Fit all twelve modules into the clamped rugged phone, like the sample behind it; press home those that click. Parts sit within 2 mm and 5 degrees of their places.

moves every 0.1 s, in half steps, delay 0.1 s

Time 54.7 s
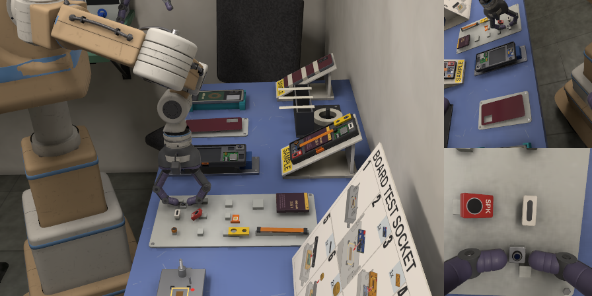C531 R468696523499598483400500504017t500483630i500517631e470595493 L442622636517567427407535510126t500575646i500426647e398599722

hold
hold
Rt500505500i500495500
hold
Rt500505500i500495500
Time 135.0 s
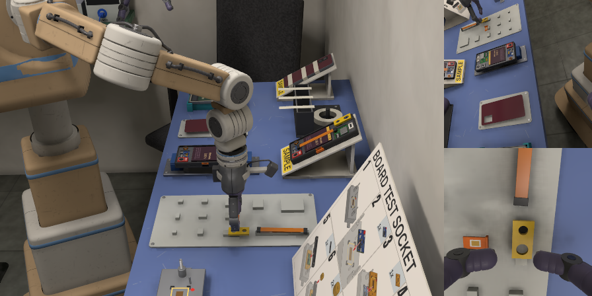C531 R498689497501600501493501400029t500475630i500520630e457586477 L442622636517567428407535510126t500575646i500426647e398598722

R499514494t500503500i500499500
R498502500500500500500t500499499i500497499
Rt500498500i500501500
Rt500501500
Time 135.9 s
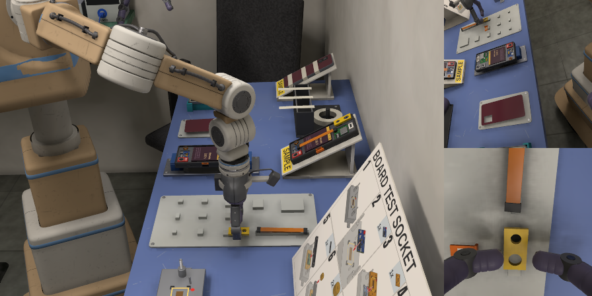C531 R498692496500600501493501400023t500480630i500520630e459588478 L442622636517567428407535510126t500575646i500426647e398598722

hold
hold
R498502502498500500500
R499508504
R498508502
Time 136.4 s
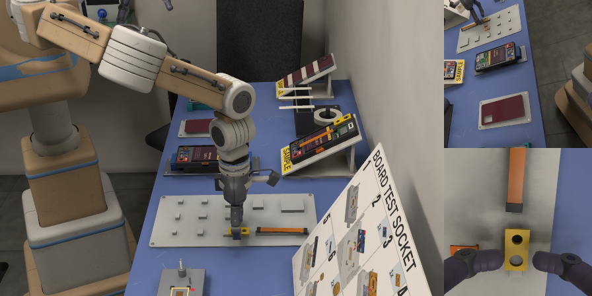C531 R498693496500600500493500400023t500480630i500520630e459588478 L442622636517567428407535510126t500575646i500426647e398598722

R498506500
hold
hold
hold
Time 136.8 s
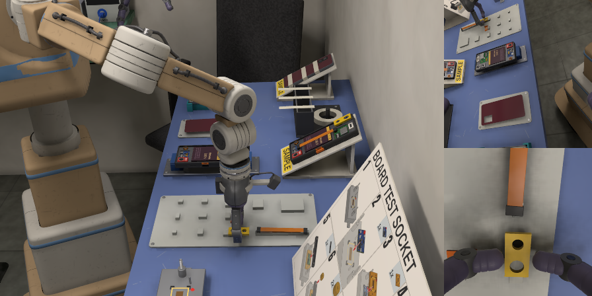C531 R498694496500600500493500400023t500480630i500520630e460589479 L442622636517567428407535510126t500575646i500426647e398598722

Rt500505500i500496500
hold
Ri500496500
Rt500503500i500496500
Rt500499500i500499500
Rt500501499i500496498
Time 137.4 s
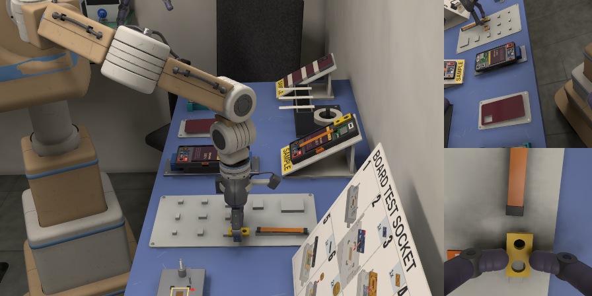C531 R498694496500600500493500400016t500484630i500517631e460589479 L442622636517567428407535510126t500575646i500426647e398598722

Rt500503497i500493496
Ri500493496
R496494503t500505497i500492496
R496486503t500505498
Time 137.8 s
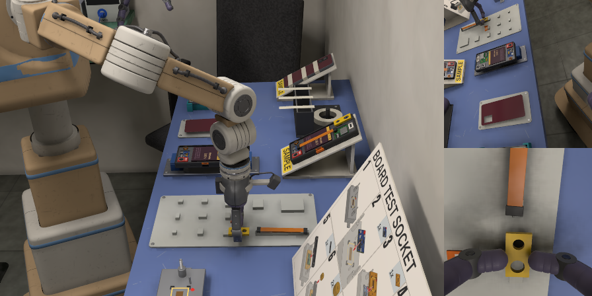C531 R498694496500600500493500400016t500483630i500516630e460589479 L442622636517567428407535510126t500575646i500426647e398598722

R497476505500504500500
R498470511500512500500
R498468523500526500500
R497470535500542500500
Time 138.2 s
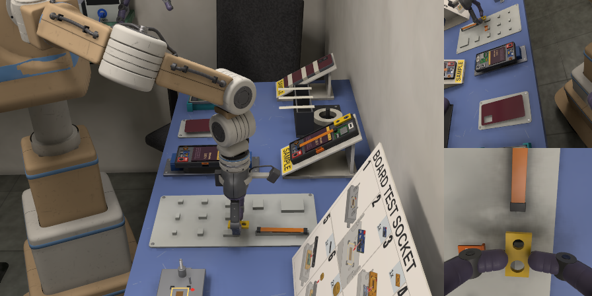C531 R498690498500600500487500401016t500483630i500516630e459587478 L442622636517567428407535510126t500575646i500426647e398598722

R498474549500558500500
R496476560500572500500
R495480568500582502500
R497482576500592502500
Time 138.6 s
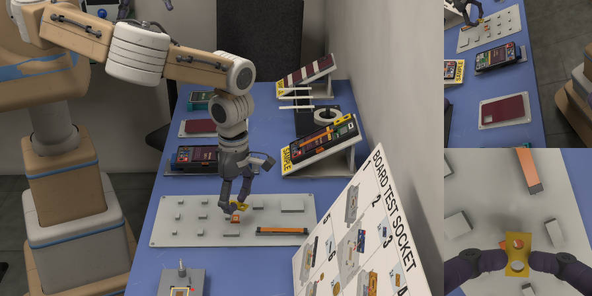C531 R498685509500600500445500416016t500483630i500516630e461586480 L442622636517567428407535510126t500575646i500426647e398598722

R496484582500600500500
R495486587500606500500
R495488589500610500500e540506555
R498490590500612502500e539506562
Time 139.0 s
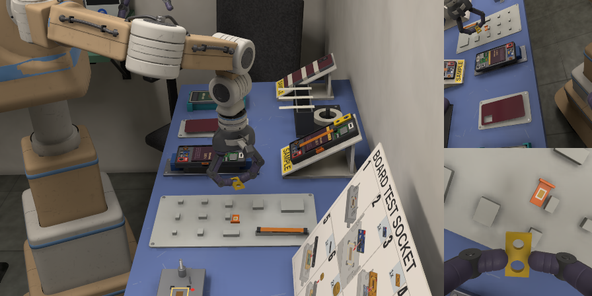C531 R498683526500600500403500475016t500483630i500516630e467588488 L442622636517567428407535510126t500575646i500426647e398598722

R498492590500610502500e535506564
R496494591502610500500
R496496582500604500500
R496498580500600500500e526504570
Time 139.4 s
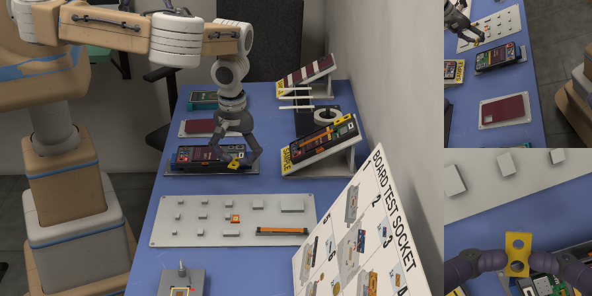C531 R498682545500600500414500551016t500483630i500516630e475589501 L442622636517567427407535510126t500575646i500426647e398598722

R496500574500592500500e522500567
R497500566502584500500e519500564
R497500558500576500500e514500558
R498500551500566500500e508504549
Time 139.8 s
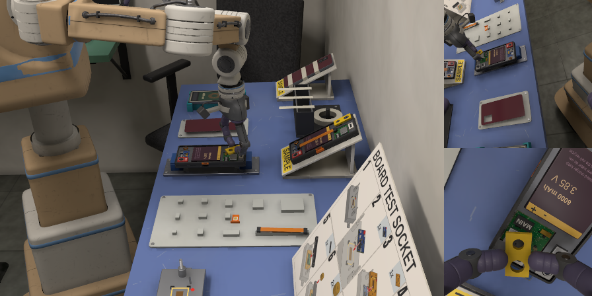C531 R498682560500600500463500593016t500483630i500516630e479590514 L442622636517567427407535510126t500575646i500426647e398599722

R498504543500554500500e504510542
R498506533502542500500
R496506523502530498500
R496504513500518498500
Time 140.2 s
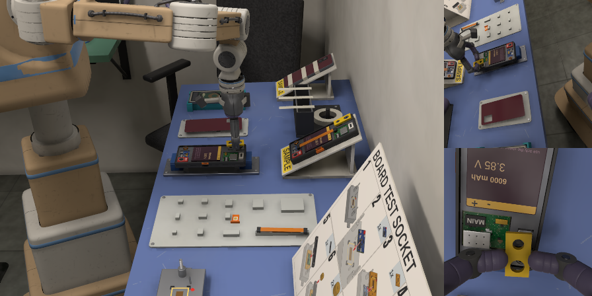C531 R498684569500600500499500600016t500483630i500516630e481591523 L442622637517567427407535510126t500575646i500426647e398599722

R497502505500510500500
hold
hold
R498498498
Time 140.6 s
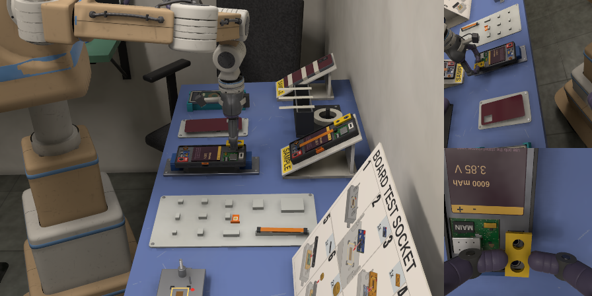C531 R498685570500600500506500600016t500483630i500516630e481593525 L442622636517567427407535510126t500575646i500426647e398599722

hold
R500500498
R500502498496500501500
R499504496494500501500
R500504498
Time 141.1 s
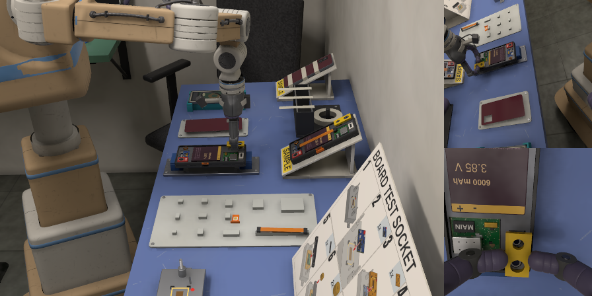C531 R498685570500600499505501600016t500483630i500516630e481593526 L442622636517567427407535510126t500575646i500426647e398599722

R498504498
R498502498500500498500t500506497i500493498
hold
hold
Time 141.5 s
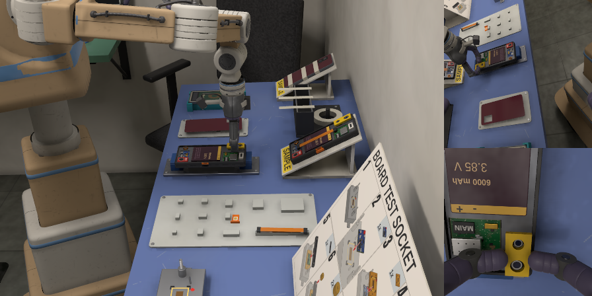C531 R498686570500600497505503600016t500484630i500516630e481593527 L442622636517567427407535510126t500575646i500426647e398599722

Rt500504498i500494498
Rt500501499i500498499
Rt500499500i500501500
Rt500497500i500504500
Rt500497500
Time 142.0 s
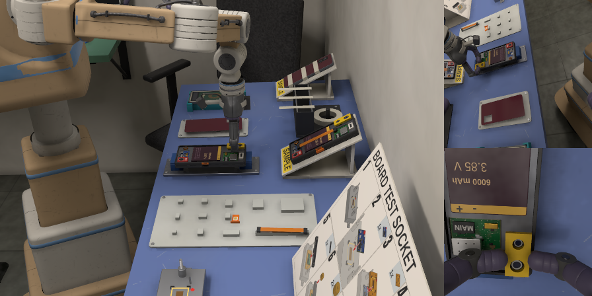C531 R498686570500600497505503600016t500483630i500516630e481593527 L442622637517567427407535510126t500575646i500426647e398599722

Rt500497500i500503500
hold
hold
hold
R498492500
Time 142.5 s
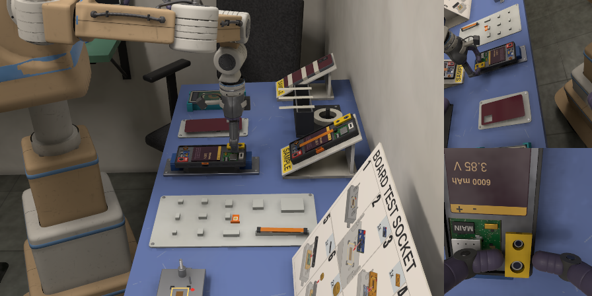C531 R498686570500600497505503600023t500480630i500520630e481594527 L442622636517567427407535510126t500575646i500426647e398599722

R498486500502500498500
hold
R498494498
hold
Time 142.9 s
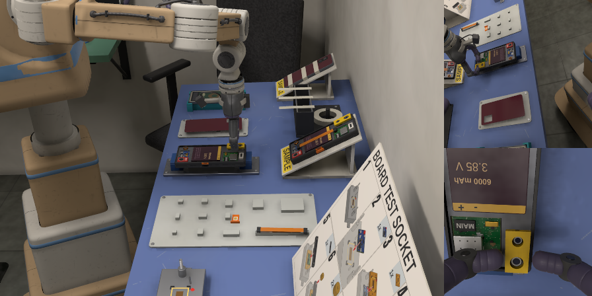C531 R498685570501600498505502600023t500480630i500520630e481593526 L442622636517567427407535510126t500575646i500426647e398599722

hold
hold
hold
R497498496
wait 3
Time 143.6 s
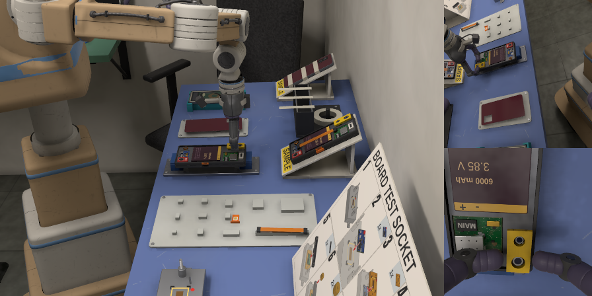C531 R498685569501600498505502600023t500480630i500520630e481593526 L442622636517567427407535510126t500575646i500426647e398599722

Rt500507500i500495500
hold
hold
Rt500503500i500495500
Rt500502500i500495500
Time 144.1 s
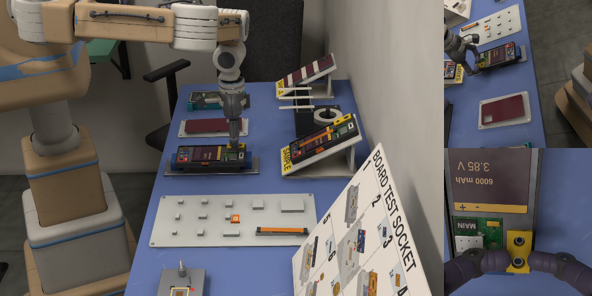C531 R498685569501600498505502600012t500486630i500515630e481593526 L442622636517567427407535510126t500575646i500426647e398599722

Rt500502500
Rt500503500i500495500
Rt500504500i500495500
Rt500504500i500495500
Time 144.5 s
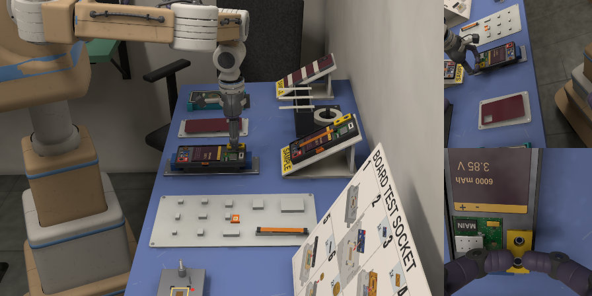C531 R498685569501600498505502600004t500489630i500510630e481593526 L442622636517567427407535510126t500575646i500426647e398599722

Rt500504500i500495500
R498500500t500504500
R498506500500500498500t500501498i500497498
R496514501t500502498i500496498
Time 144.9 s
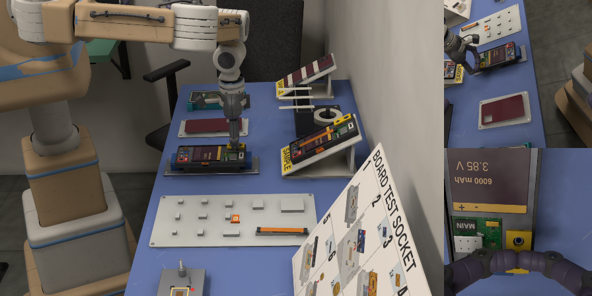C531 R498685570501600498505502600000t500493631i500506631e481593526 L442622636517567427407535510126t500575646i500426647e398599722

R496522501t500504497i500492496
R498526498t500510494i500485491
R497522496t500515492i500479486
R497514496i500479487
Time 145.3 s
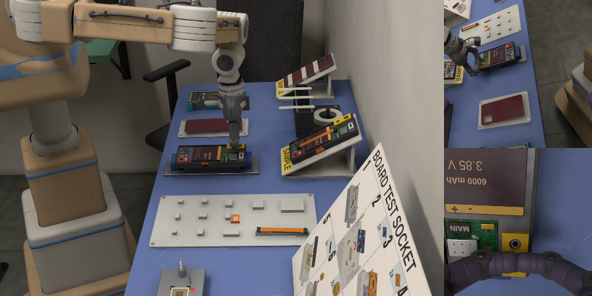C531 R498687570502600498505502600000t500493627i500505627e481594527 L442622637517567427407535510126t500575646i500426647e398599722

R497502495
R497498495
R497498496t500513492
Ri500478485
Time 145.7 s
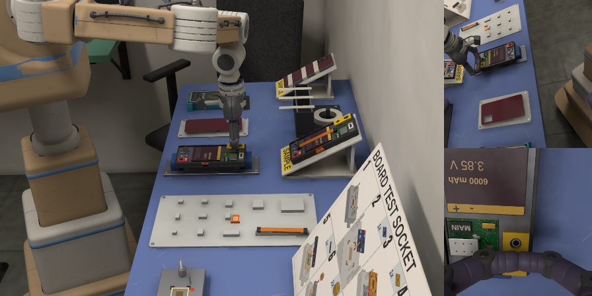C531 R498686570502600498505502600000t500495628i500505629e481594526 L442622637517567427407535510126t500575646i500426647e398599722

Rt500513491
hold
R497496496t500511492i500481486
R497486496t500503497i500492494e503484505
R498478492t500493500i500505500e505476503
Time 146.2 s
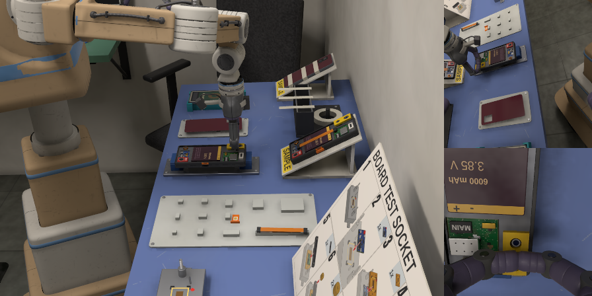C531 R498686570502600498505502600000t500494628i500505629e481594526 L442622637517567427407535510126t500575646i500426647e398599722

R501478484t500490502i500511502e503478495
R506482468500502500500e500482482
R513486451t500495501
R517490431
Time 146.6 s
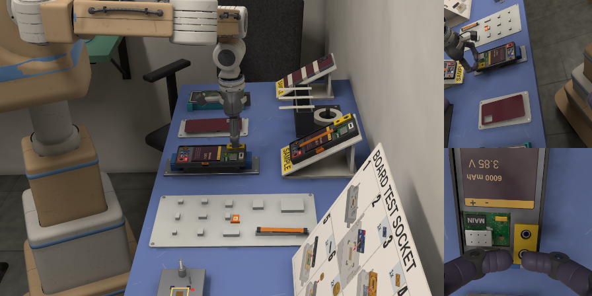C531 R499683567502600498506502600010t500486630i500512630e481589524 L442622637517567427407535510126t500575646i500426647e398599722

R523492420i500501500
R525494409502502502500
R527494401
R528498396500502500500
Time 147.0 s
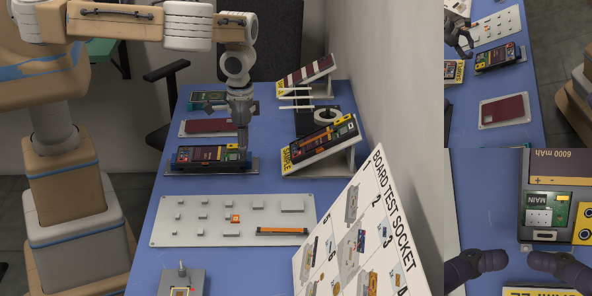C531 R504681550501600498507501600015t500484630i500515631e479587510 L442622636517567427407535510126t500575646i500426647e398599722

R530500392500502500500
R530502392500502500500
R530504396500502500500
R528508403500502500500
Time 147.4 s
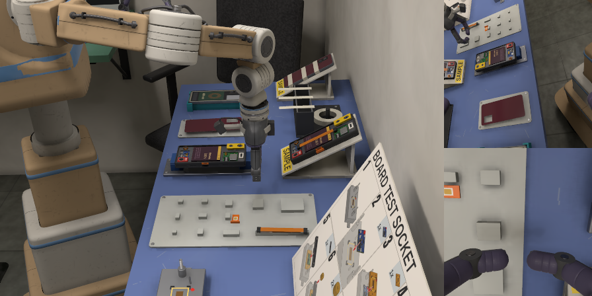C531 R511682528501600499508501600015t500484630i500515631e473587497 L442622636517567427407535510126t500575646i500426647e398599722

R524510407500502500500
R520512416
R518514427500502498500
R517516440
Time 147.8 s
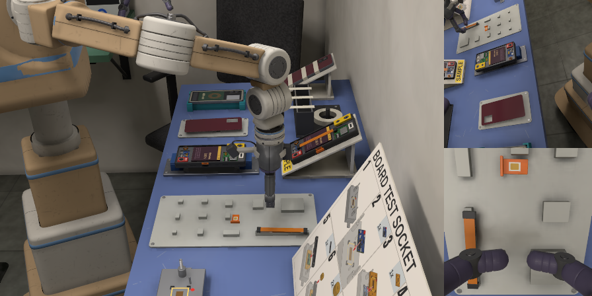C531 R517685508500600500509500600015t500484630i500515631e471589493 L442622636517567428407535510126t500575646i500426647e398599722

R513518455
R508518468
R504520479
R500514490
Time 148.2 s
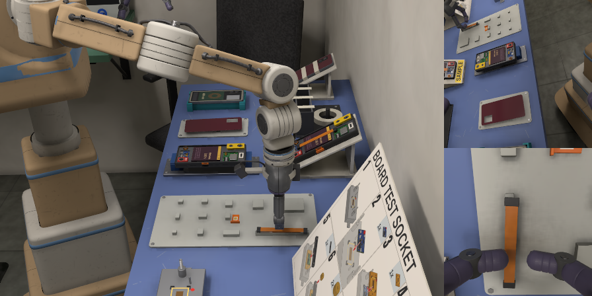C531 R520689497500600500510500600015t500484630i500515631e471592495 L442622636517567428407535510126t500575646i500426647e398599722

hold
R496498501
hold
hold
hold
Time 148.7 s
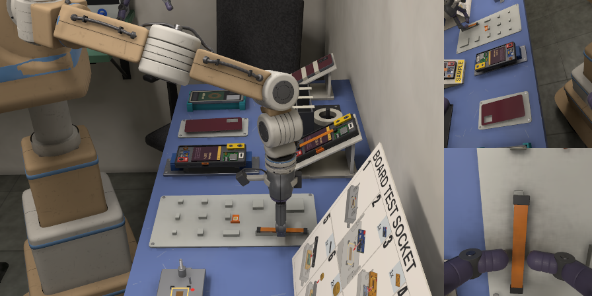C531 R520692495500600500510500599015t500484630i500515631e472594496 L442622636517567428407535510126t500575646i500426647e398599722

hold
R495496505
hold
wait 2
R496502501500502502500
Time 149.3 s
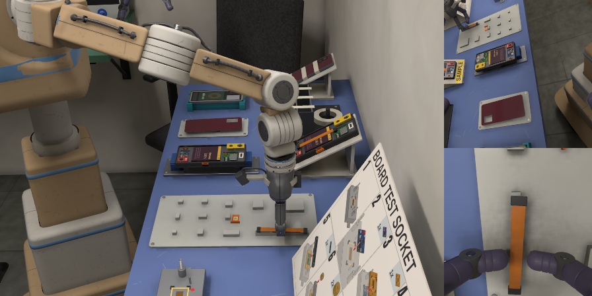C531 R520692496500600500510500599015t500484630i500515631e472594496 L442622636517567427407535510126t500575646i500426647e398599722

R498508500
R498510500
R496506501
hold
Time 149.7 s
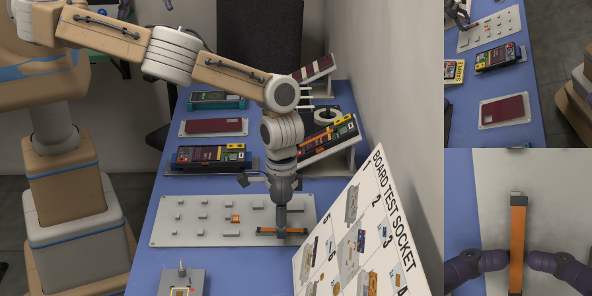C531 R520693496499600500511500599015t500484630i500515631e473596498 L442622636517567428407535510126t500575646i500426647e398599722

hold
hold
Rt500505500i500495500
hold
Rt500505500i500495500
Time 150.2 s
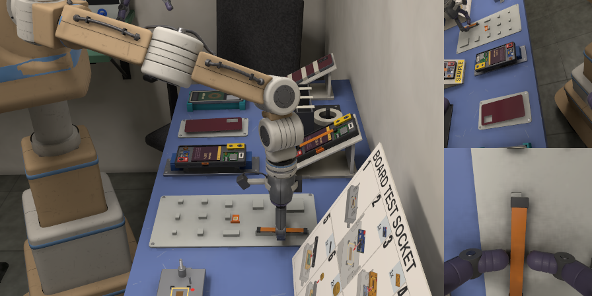C531 R520694496499600500511500599013t500485630i500515631e473596498 L442622636517567428407535510126t500575646i500426647e398599722

Rt500503500i500495500
Rt500499500i500498499
Rt500501498i500496497
R496494501i500495497
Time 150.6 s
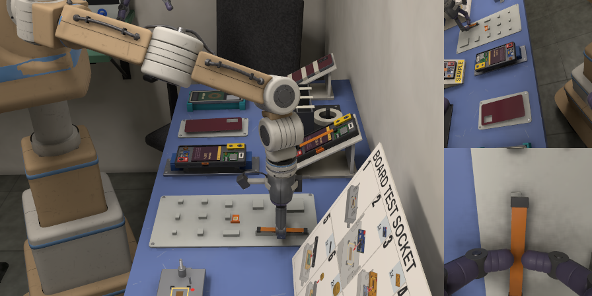C531 R520694496499600500511500599006t500488630i500510631e473596498 L442622636517567428407535510126t500575646i500426647e398599722

R496486501t500504498
R493474507
R485466519
R476464535500498500500i500495498
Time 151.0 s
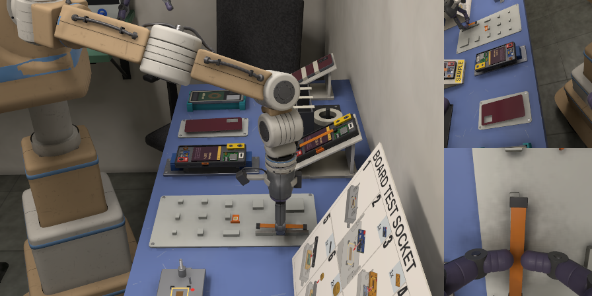C531 R520691497500600500511500599005t500488630i500510631e472594496 L442622636517567427407535510126t500575646i500426647e398599722

R464466554
R452470575500498500500e492478481
R445474591e494478491
R437478602
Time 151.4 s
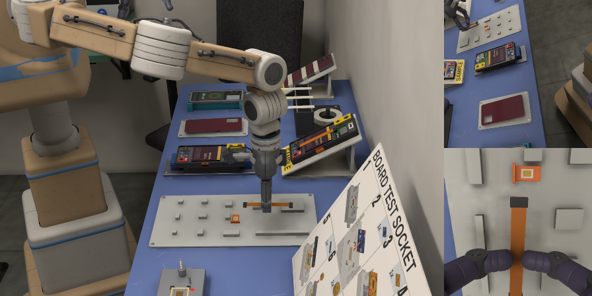C531 R512685509500600500509500600005t500488630i500510631e469589490 L442622636517567427407535510126t500575646i500426647e398599722

R434484607500498502500
R431488614502496502500
R430492612
R430494610500498502500
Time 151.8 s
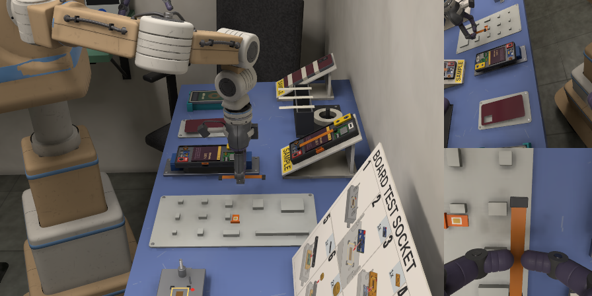C531 R499682532500600500508500600005t500488630i500510631e470588492 L442622636517567427407535510126t500575646i500426647e398599722

R435496605500498502500e534506569
R441500595e531504571
R447502584502498500500
R455504570
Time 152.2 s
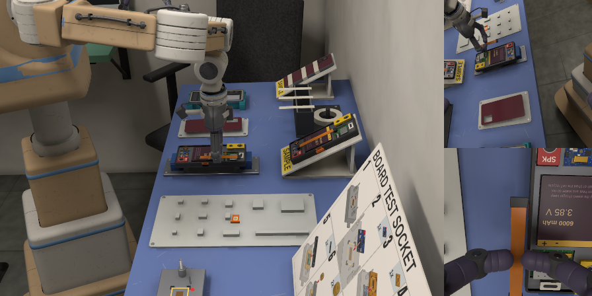C531 R487682553500600500507500600005t500488630i500510631e477589505 L442622636517567427407535510126t500575646i500426647e398599722

R464508556
R474508542
R482508524500498502500
R490506512
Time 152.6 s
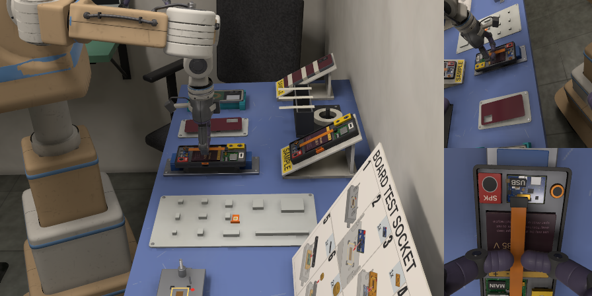C531 R480684564500600500506500600005t500488630i500510631e480592516 L442622637517567427407535510126t500575646i500426647e398599722

hold
hold
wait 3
R499498496
hold
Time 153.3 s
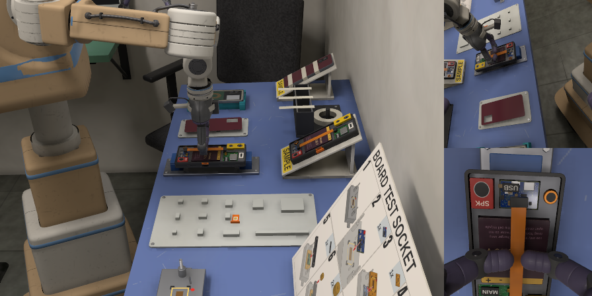C531 R479685565500600500505500600005t500488630i500510631e480593517 L442622636517567427407535510126t500575646i500426647e398599722

R499498496
R500498498500500498500
hold
hold
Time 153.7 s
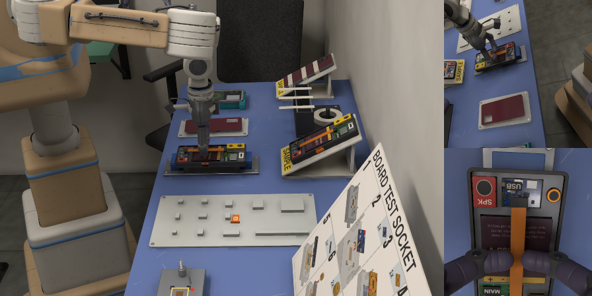C531 R480685565500600500505500600005t500488630i500510631e480593517 L442622636517567427407535510126t500575646i500426647e398599722

R498498498502502500500
R498500498506502499500
R498504498
R500504498
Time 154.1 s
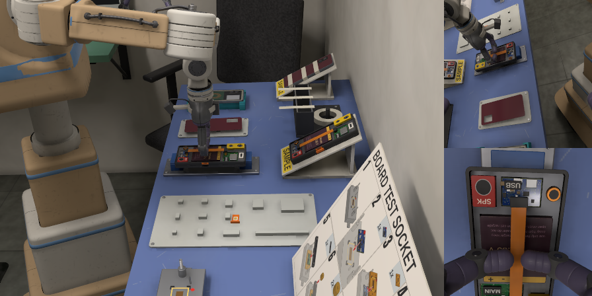C531 R480686565501600502506498600005t500488630i500510631e480593516 L442622637517567427407535510126t500575646i500426647e398599722

R500502498
R498500500
hold
hold
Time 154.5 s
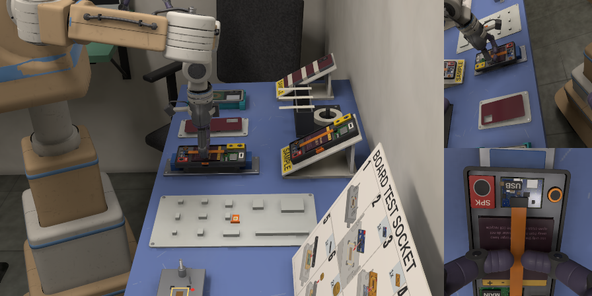C531 R480687565501600503506497600005t500488630i500510631e479594515 L442622637517567427407535510126t500575646i500426647e398599722

hold
R498506498
R498516498
R498520498
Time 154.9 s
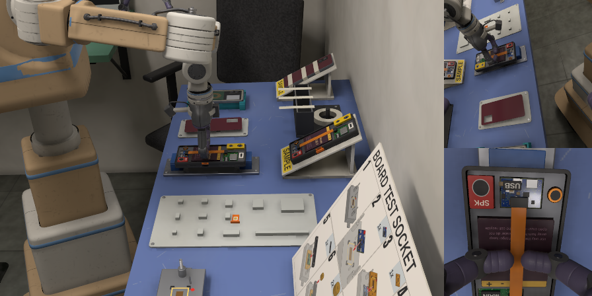C531 R480687565501600503506497600005t500488629i500510630e479594515 L442622636517567427407535510126t500575646i500426647e398599722

R500522498
R500522498
R500520498
R500510498
